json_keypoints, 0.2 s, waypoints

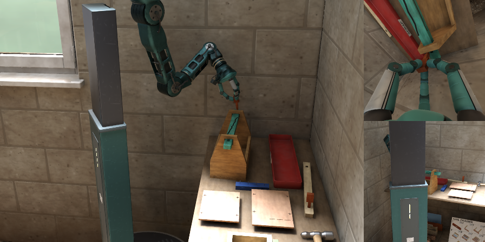R 476 -16 262, 34 -22 -91, 8 98 -21, 11, tips 0 -14 152, 12 7 152, -12 7 152. Base. Camera -444 -1661 921, 34 86 -38, 93 -38 -1
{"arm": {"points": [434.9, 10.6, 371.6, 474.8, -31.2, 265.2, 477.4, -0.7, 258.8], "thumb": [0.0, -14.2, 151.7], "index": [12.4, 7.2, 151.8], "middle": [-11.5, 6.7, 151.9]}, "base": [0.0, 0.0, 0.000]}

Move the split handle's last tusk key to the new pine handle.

{"arm": {"points": [447.1, -18.7, 382.6, 488.3, -50.8, 274.1, 489.8, -30.9, 270.7], "thumb": [-1.0, 0.3, 144.7], "index": [-0.7, 1.1, 145.4], "middle": [5.5, -7.3, 139.8]}}
